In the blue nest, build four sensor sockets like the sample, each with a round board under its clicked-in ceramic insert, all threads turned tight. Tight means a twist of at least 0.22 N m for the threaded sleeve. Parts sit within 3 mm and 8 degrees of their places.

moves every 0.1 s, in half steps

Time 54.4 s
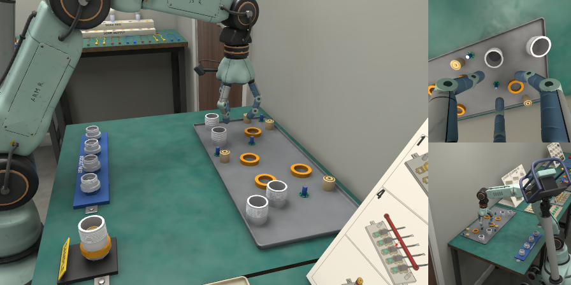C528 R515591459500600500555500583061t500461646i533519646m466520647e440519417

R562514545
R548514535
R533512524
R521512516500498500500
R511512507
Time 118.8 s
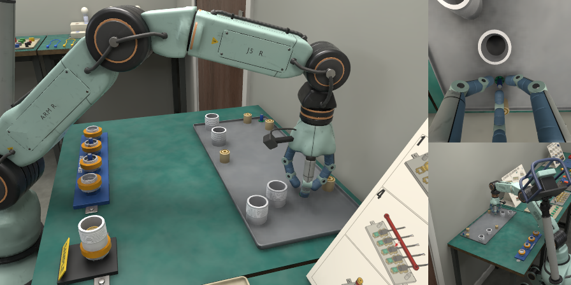C528 R546606396500600500526500597024t500480646i518510647m482510647e460532399

hold
hold
Rt500504500i495498500m505498500
R500500500
Rt500504501i495497500m505498500
Rt500504501i495497500m505497500
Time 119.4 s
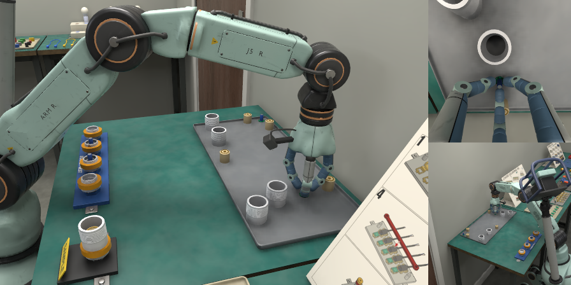C528 R546606397500600500526500597015t500484647i513508647m487508647e460532399

Rt500505500i495497500m505497500
Rt500506500i495497500m505497500
Rt500506500i495497500m505497500
Rt500502499i497498498m503498498
Rt500505497i492496495m508496495
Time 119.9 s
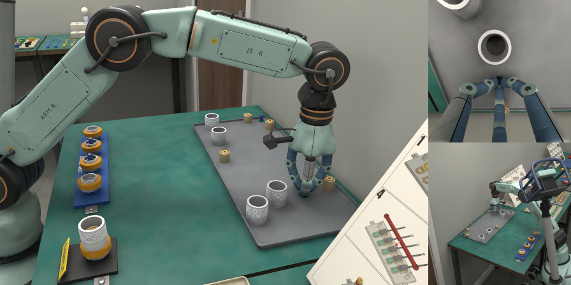C528 R546606396500600500526500597006t500488648i509505648m491506648e460532399

Rt500509495i488493492m512493492
R500496500t500510494i487493491m513493491
R500490500i487493492m512493492
R498478501
R496462500i488493493
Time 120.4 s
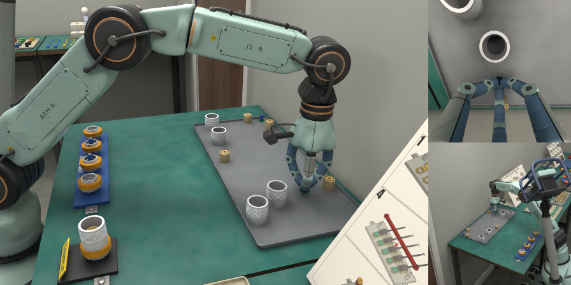C528 R546602397500600500526500597005t500489646i508505646m491505646e460532399

R478450500
R451448499
R423452501
R406462501
R396472501
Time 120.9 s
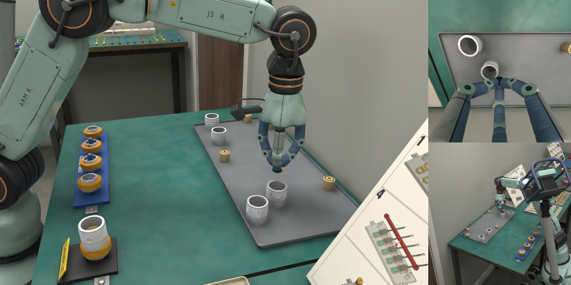C528 R531591397500600500526500597005t500489646i508505646m491505646e444519400

R391478500
R392482502
R394488502
R392490502
R392492502
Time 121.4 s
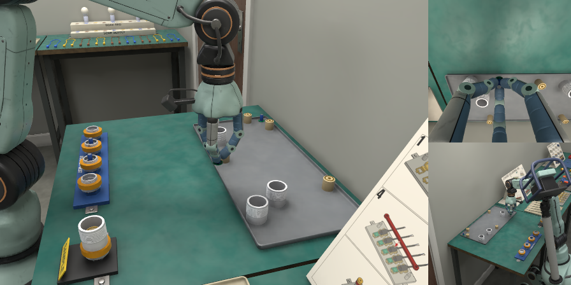C528 R498586397501600500526500597005t500489646i508505646m491505646e415507402

R392496502
R391498500
R391498500
R392500502
R392504502
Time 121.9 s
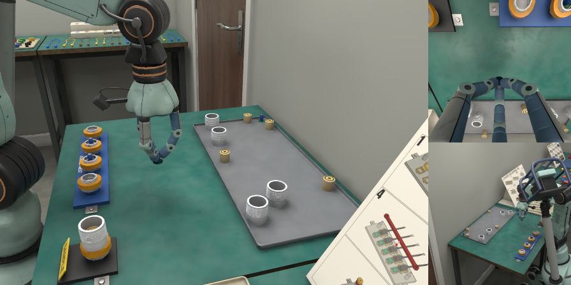C528 R468586397501600500526500597005t500489646i508505646m491505646e386504405

R392506502
R396508501
R400510501
R413510501
R430510501
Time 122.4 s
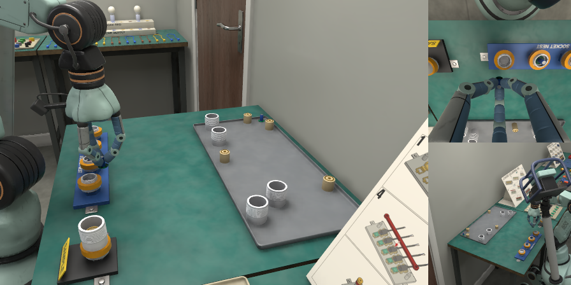C528 R441589398501600500526500597005t500489646i508505646m491505646e358511408

R451512501
R468514501
R481512501
R491510499
R497506499
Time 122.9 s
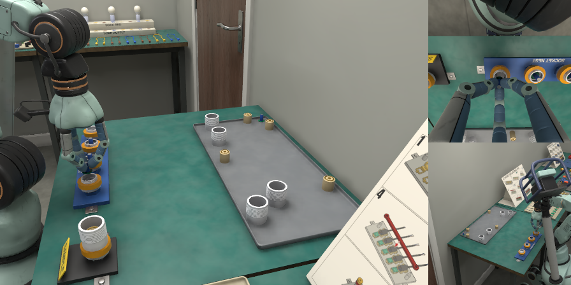C528 R434592398500600500526500597005t500489646i508505646m491505646e350515410

R500504500
hold
hold
hold
R501504502
R500508504
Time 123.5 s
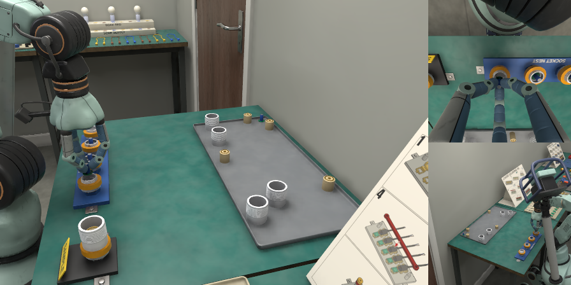C528 R435593398500600500526500597005t500489646i508505646m491505646e350515409

R499514503
R499518503
R501516502
R500512500
R500510500
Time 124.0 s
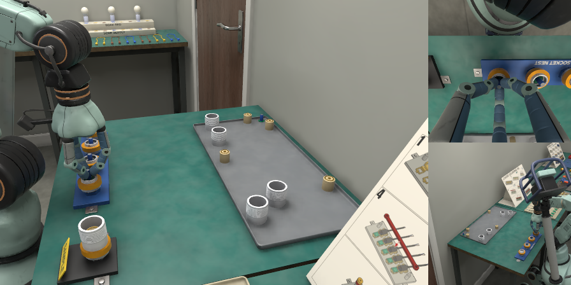C528 R434597398500600500526500597005t500489646i508505646m491505646e351514407

R500508500
R500506500
R500504500
hold
hold
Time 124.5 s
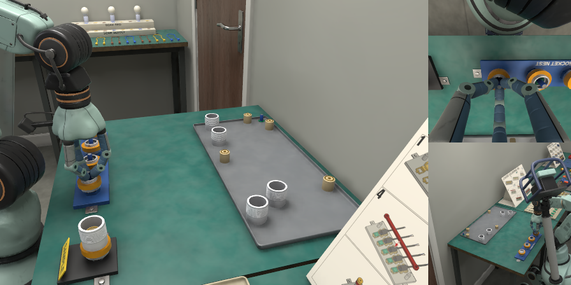C528 R434598398500600500526500597004t500489646i508505646m491505646e351514407

Rt500505498i494496497m506497497
R500500500t500499500i499500500m501500500
R500498500t500498500i502501500m498501500
R500496500t500496500i504502500m496502500
R500490500t500489500i510506499m490506499
R503480501t500483500i515509500m486508500
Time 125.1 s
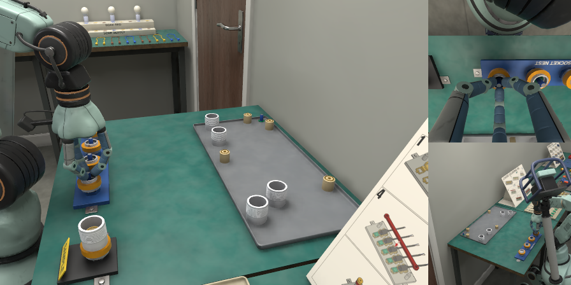C528 R434597398500600500526500597014t500484646i512507646m487507646e351514407

R517474517t500488500i512507500m489507500
R534474534500498500500t500495500
R553480550500496500500i502501500
R566486567500494500500m499500500
R571490574500494500500
